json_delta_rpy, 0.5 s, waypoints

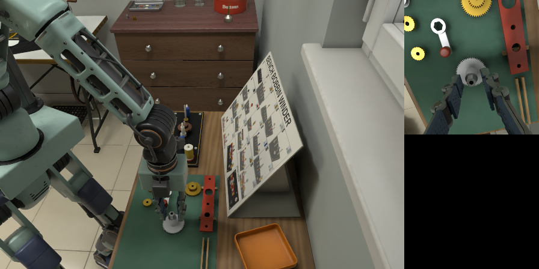R 475 60 863, 0 0 -100, 92 40 0, 32. Base. Camera 766 -279 1512, -37 65 -67, 89 46 -4

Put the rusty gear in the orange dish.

{"arm": {"position": {"x": -26.1, "y": 54.8, "z": 43.4}, "rotation": {"roll": 0.0, "pitch": 0.1, "yaw": 0.0}, "grip": 0.26}, "base": {"forward": -0.2, "left": 0.0, "turn_left": 0.0}}
